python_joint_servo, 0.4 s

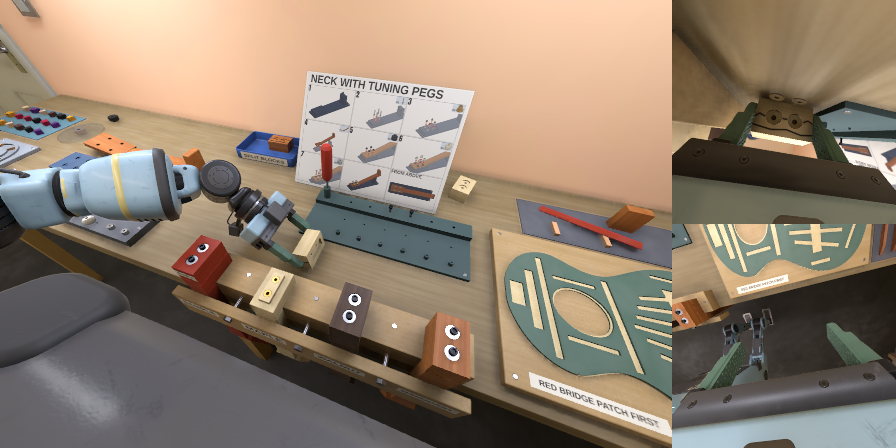R joints 40 115 23 126 132 -102 43, 291 -365 302, 0 0 -100, 0 -100 0, 110. L joints 103 66 -94 108 129 -48 -71, 457 195 25, -1 -78 -63, 100 0 0, 70. Torso joints 403. Base. Head 20 48. Camera 189 27 446, 63 23 -74, 34 -94 0
right.servo_j([0.698, 2.002, 0.400, 2.194, 2.300, -1.781, 0.744])
right.gripper.move(0.110)
left.servo_j([1.801, 1.146, -1.635, 1.890, 2.246, -0.836, -1.238])
left.gripper.move(0.070)
torso.move(0.403)
base.move(0.000, 0.000, 0.000)
head.move(0.350, 0.839)

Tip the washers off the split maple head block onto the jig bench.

left.servo_j([1.794, 1.149, -1.630, 1.888, 2.259, -0.835, -1.250])
left.gripper.move(0.060)
head.move(0.349, 0.839)
